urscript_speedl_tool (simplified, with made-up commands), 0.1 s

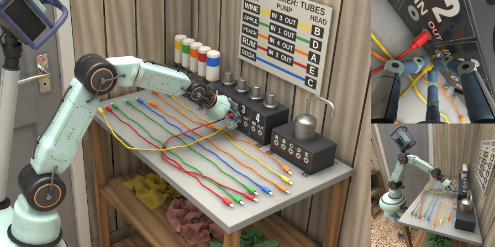R 183 920 1721, 59 69 41, 78 -35 -52, 10, tips 0 -15 146, 7 4 144, -13 7 146. Base. Camera 975, 1 48 88, 100 -1 0

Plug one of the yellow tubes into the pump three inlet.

speedl(in_tool([0.006, -0.002, 0.001, -0.35, -0.20, -0.43]), a=5)
rq_move(255)
set_thumb([0.000, 0.011, -0.006])
set_index([-0.013, -0.011, -0.009])
set_middle([0.014, -0.001, -0.006])
set_base([0.000, 0.000, 0.00])
